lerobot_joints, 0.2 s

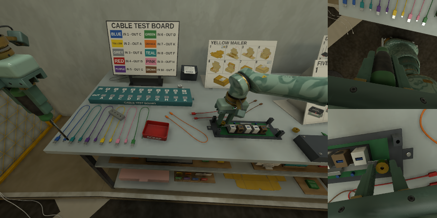R joints 106 39 -111 83 -109 88 -168, 566 -252 46, 0 -1 -100, -9 100 -1, 28. L joints 147 68 -111 119 161 -127 95, 382 322 271, 0 0 -100, -2 -100 0, 29. Torso joints 283. Base. Camera 172 4 474, 74 4 -68, 5 -100 0
{"right_j1.pos": 106.5, "right_j2.pos": 38.9, "right_j3.pos": -111.4, "right_j4.pos": 83.3, "right_j5.pos": -108.5, "right_j6.pos": 87.7, "right_j7.pos": -168.4, "right_grip.pos": 25, "left_j1.pos": 147.0, "left_j2.pos": 68.1, "left_j3.pos": -111.2, "left_j4.pos": 119.4, "left_j5.pos": 161.2, "left_j6.pos": -127.4, "left_j7.pos": 95.0, "left_grip.pos": 26, "t1.pos": 282.6, "forward.pos": 0.0, "left.pos": 0.0, "turn_left.pos": 0.0}

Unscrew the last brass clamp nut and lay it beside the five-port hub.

{"right_j1.pos": 106.9, "right_j2.pos": 39.2, "right_j3.pos": -110.4, "right_j4.pos": 83.5, "right_j5.pos": -109.1, "right_j6.pos": 89.4, "right_j7.pos": -156.1, "right_grip.pos": 28, "left_j1.pos": 147.0, "left_j2.pos": 68.0, "left_j3.pos": -111.2, "left_j4.pos": 119.4, "left_j5.pos": 161.2, "left_j6.pos": -127.4, "left_j7.pos": 95.0, "left_grip.pos": 17, "t1.pos": 282.7, "forward.pos": 0.0, "left.pos": -0.1, "turn_left.pos": 0.0}
